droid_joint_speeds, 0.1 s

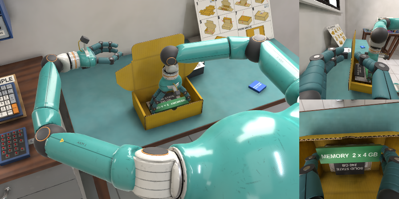R joints 107 35 -78 84 90 -85 -17, 515 0 62, -2 0 -100, 1 100 0, 126, tips 0 -79 143, 12 79 143, -12 79 143. L joints 80 63 -38 67 150 -68 13, 635 165 289, 14 -98 -14, -99 -13 -3, 24, tips 0 21 145, 12 -20 146, -12 -20 146. Torso joints 411. Base. Camera -316 377 952, 69 -24 -69, -36 -93 -4

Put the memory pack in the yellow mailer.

[-0.14, -0.06, -0.06, -0.08, -0.13, 0.12, -0.04, 0.00, 0.000, -0.054, -0.008, 0.000, 0.037, -0.010, 0.000, 0.048, -0.009, 0.00, 0.00, 0.00, -0.01, 0.00, 0.00, 0.00, 0.81, 0.000, 0.000, 0.000, 0.000, 0.000, 0.000, 0.000, 0.000, 0.000, 0.000, 0.000, 0.000, 0.00]
